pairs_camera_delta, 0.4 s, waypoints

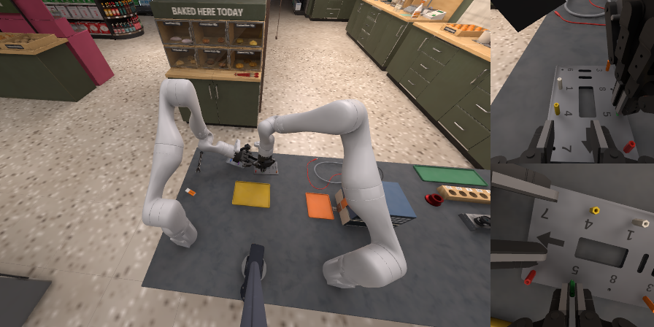R 106 29 961, 0 62 78, 97 -18 14, 5. L 53 -16 997, 85 33 41, 0 78 -62, 34. Camera 820, 0 -62 -78

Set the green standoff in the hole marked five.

R: position x=+0 y=+1 z=+2 rotation rx=-0.1 ry=+15.7 rz=+20.2 grip=-5 | L: position x=-1 y=+18 z=+19 rotation rx=+0.0 ry=-0.3 rz=-0.4
